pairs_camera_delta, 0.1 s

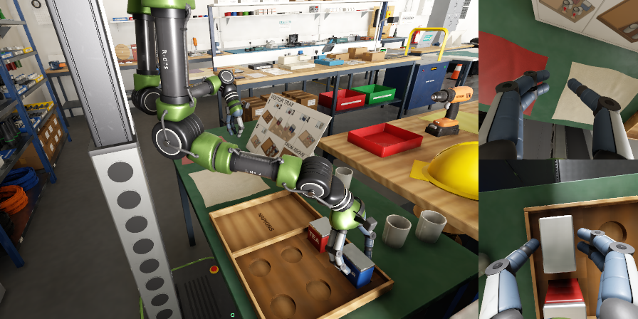R 279 243 619, 20 97 10, -92 22 -32, 59, tips 0 -39 146, 12 37 146, -12 37 147. L -16 -122 1178, 5 88 48, 55 37 -74, 27, tips 0 23 146, 12 -21 147, -12 -21 147. Base. Camera 579, -4 -88 -47

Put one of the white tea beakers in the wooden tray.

R: position x=-1 y=-14 z=-8 grip=-1 thumb thumb_x=+0 thumb_y=+0 thumb_z=+0 index index_x=+0 index_y=+0 index_z=+0 middle middle_x=+0 middle_y=+0 middle_z=+0 | L: position x=+0 y=+0 z=+0 grip=+1 thumb thumb_x=+0 thumb_y=+0 thumb_z=+0 index index_x=+0 index_y=+0 index_z=+0 middle middle_x=+0 middle_y=+0 middle_z=+0 | base forward=+0 left=+0 turn_left=+0.0
